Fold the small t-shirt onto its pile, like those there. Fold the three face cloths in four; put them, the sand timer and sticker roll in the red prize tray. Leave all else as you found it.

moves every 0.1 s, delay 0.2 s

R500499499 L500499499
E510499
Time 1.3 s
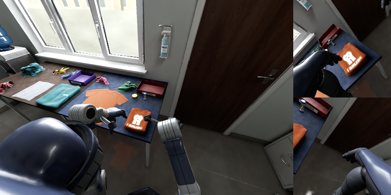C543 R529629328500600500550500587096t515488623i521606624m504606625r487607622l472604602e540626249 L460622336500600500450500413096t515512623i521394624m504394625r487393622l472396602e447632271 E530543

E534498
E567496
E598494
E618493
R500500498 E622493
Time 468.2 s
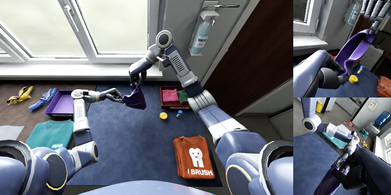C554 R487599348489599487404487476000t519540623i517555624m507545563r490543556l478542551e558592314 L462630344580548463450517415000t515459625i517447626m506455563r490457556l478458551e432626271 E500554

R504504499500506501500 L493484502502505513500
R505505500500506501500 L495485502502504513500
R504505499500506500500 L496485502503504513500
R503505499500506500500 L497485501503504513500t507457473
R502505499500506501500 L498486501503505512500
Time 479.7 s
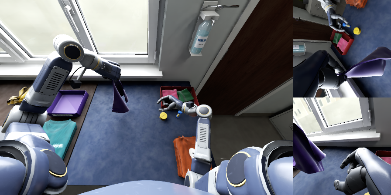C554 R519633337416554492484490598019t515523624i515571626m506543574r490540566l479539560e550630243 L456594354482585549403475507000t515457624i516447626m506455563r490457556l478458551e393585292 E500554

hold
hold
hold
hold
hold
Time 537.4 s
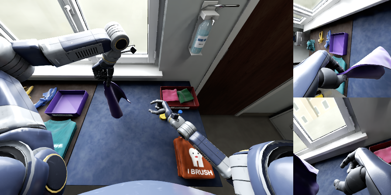C554 R506636337412540526524489597019t515523624i515572625m506544574r490540566l478540559e593617236 L450594345492589454576476440000t514456624i516446626m506455563r490457556l478458551e408537311 E500554

hold
hold
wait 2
R498499499499501499500t500492500i500508500
R495498499499503498500e490505497
R490498498498504496500i500506500e489506501
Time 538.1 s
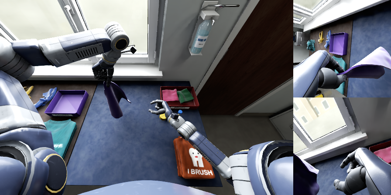C554 R506636337412540526524489597019t515523624i515572625m506544574r490540566l478540559e593617236 L450594345492589454576476440000t514456624i516446626m506455563r490457556l478458551e408537311 E500554

R488497499498505495500e489507505
R485496502498507495500e482511506
R481496503498508494500e478513511
R479497503498508493500i500499500e476514515
R478498503498508493500e473514515
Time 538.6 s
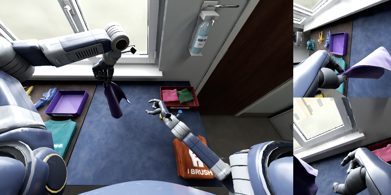C554 R501635338418547532532491594031t515516624i515579625m506544574r490540566l478540559e586621237 L450594345492589454576476440000t514456624i516446626m506455563r490457556l478458551e408537311 E500554

R476500504501509497500e472512513
R474503505504509501500e473509510
R472505506505509503500e471508510 Li510545470
R471506507506509504500e468508509
R472506509506508504500e464507505
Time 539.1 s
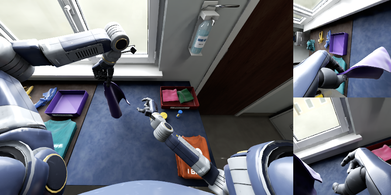C554 R489635341428553545546488588031t515515624i515579625m506544574r490540566l478540559e572627244 L450594345492589454576476440000t514456624i516446626m506455563r490457556l478458551e408537311 E500554

R474506512505507503500
R478506512504505503500
R484506512504503502500e467500495
R490505510503502501500
R492504505501501501500
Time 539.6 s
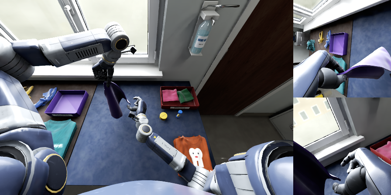C554 R474638347432543559558484580031t515515624i515579625m506544574r490540566l478540559e553630246 L450594345492589454576476440000t514456624i516446626m506455563r490457556l478458551e409537311 E500554

R498501504
hold
hold
hold
hold
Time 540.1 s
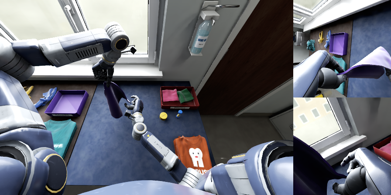C554 R471640351432541561560483578031t515515624i515579625m506544574r490540566l478540559e545630244 L450594345492589454576476440000t514456624i516446626m506455563r490457556l478458551e409537311 E500554

R501499498501500500500t500504500i500496500
Rt500505500i500495500
R501499498501500501500i500495500
Rt500504500i500495500
Rt500504500i500495500
Ri500495500
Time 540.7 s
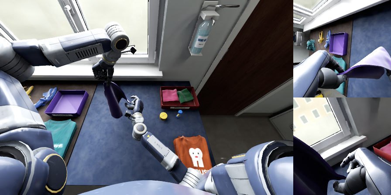C554 R471640351432540562560482578024t515519624i515574625m506544574r490540566l478540559e545630244 L450594345492589454576476440000t514456624i516446626m506455563r490457556l478458551e408537311 E500554

Rt500504500i500495500
Rt500504500i500495500
Rt500504500i500495500
Rt500504500i500495500
Rt500504500i500495500
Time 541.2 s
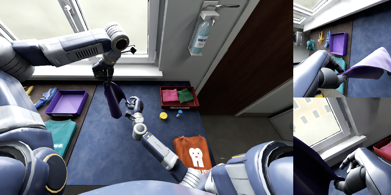C554 R471640351432540562560482578016t515525624i516567626m506544574r490540566l478540559e545630244 L450594345492589454576476440000t514456624i516446626m506455563r490457556l478458551e408537311 E500554

Rt500504500i500494500
Rt499504500i500494500
Rt500504500i501494500
Rt500505500i501494500
Rt500505500i501494500
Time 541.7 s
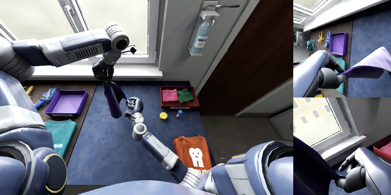C554 R471640351432540562560482578006t515530624i516559626m506544574r490540566l478540559e545630244 L450594345492589454576476440000t514456624i516446626m506455563r490457556l478458551e408537311 E500554

Rt500505500i501494499
Rt500505500i501494499
Rt500506500i501494498
Rt500507499
Ri500496499
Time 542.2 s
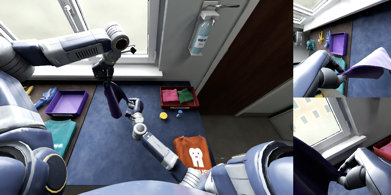C554 R471640351432540562560482578000t515535625i517553626m506544574r490540566l478540559e545630244 L450594345492589454576476440000t514456624i516446626m506455563r490457556l478458551e408537311 E500554

Rt501510497i501491497m500500499
Rt501516494i502484494m500500497r500500497l501500498
Rt502522492i504479492
Rm500500497l501500497
Rm500500497r500500497
